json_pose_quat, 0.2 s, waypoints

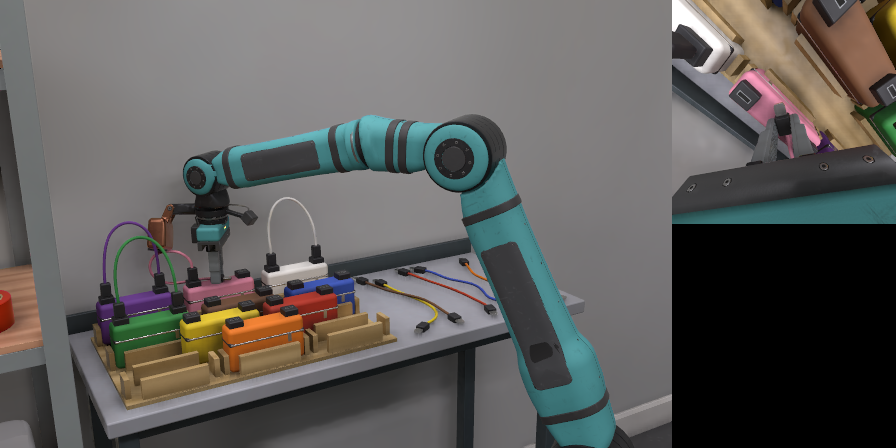R 814 218 107, 0 -1 -100, -65 76 -1, 19. Base. Camera -441 1145 645, 67 -69 -27, -72 -69 -3
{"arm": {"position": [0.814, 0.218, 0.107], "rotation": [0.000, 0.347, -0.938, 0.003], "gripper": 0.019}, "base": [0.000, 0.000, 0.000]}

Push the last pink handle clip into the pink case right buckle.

{"arm": {"gripper": 0.034}}
